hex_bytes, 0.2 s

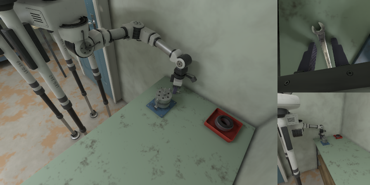R 244 612 583, 1 100 1, -29 1 -96, 31. Base. Camera 624, 1 74 68, 100 -1 0

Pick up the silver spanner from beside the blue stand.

800800800800800800F90800800800
